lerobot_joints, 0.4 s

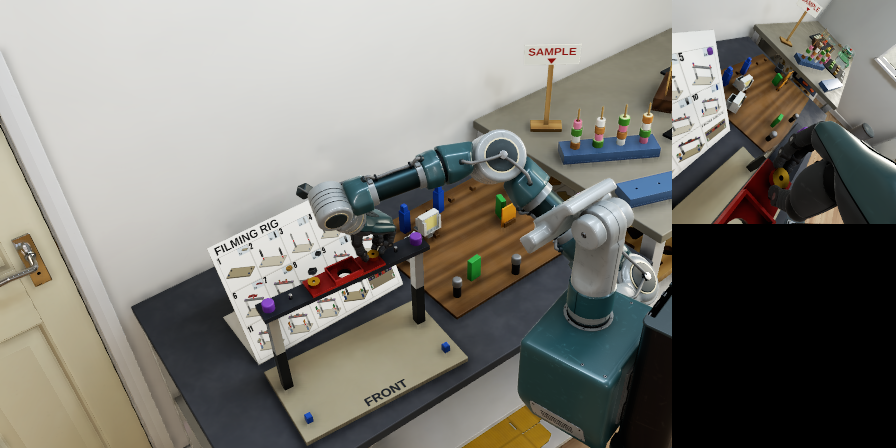R joints 132 -5 -118 68 122 -115 150, 511 39 1055, 1 1 -100, -8 -100 -1, 20, tips 15 29 124, 23 63 125, 6 65 126, -10 43 56, -22 41 51. Torso joints 559. Base. Camera -286 852 2085, 57 -52 -64, -73 -67 -11
{"j1.pos": 131.5, "j2.pos": -4.5, "j3.pos": -118.3, "j4.pos": 67.7, "j5.pos": 122.2, "j6.pos": -115.1, "j7.pos": 149.8, "grip.pos": 21, "thumb_x.pos": 15.0, "thumb_y.pos": 28.8, "thumb_z.pos": 124.2, "index_x.pos": 23.5, "index_y.pos": 62.7, "index_z.pos": 124.8, "middle_x.pos": 6.4, "middle_y.pos": 65.3, "middle_z.pos": 126.1, "ring_x.pos": -10.0, "ring_y.pos": 43.1, "ring_z.pos": 55.9, "little_x.pos": -21.8, "little_y.pos": 41.4, "little_z.pos": 51.0, "t1.pos": 558.7, "forward.pos": 0.0, "left.pos": 0.0, "turn_left.pos": 0.0}

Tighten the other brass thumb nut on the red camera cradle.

{"j1.pos": 134.3, "j2.pos": 2.4, "j3.pos": -113.5, "j4.pos": 82.8, "j5.pos": 109.3, "j6.pos": -104.2, "j7.pos": 129.9, "grip.pos": 32, "thumb_x.pos": 14.9, "thumb_y.pos": 23.5, "thumb_z.pos": 124.2, "index_x.pos": 23.5, "index_y.pos": 69.0, "index_z.pos": 124.7, "middle_x.pos": 6.4, "middle_y.pos": 70.7, "middle_z.pos": 125.7, "ring_x.pos": -10.0, "ring_y.pos": 42.6, "ring_z.pos": 58.9, "little_x.pos": -21.3, "little_y.pos": 39.9, "little_z.pos": 54.5, "t1.pos": 558.8, "forward.pos": 0.0, "left.pos": 0.0, "turn_left.pos": 0.0}
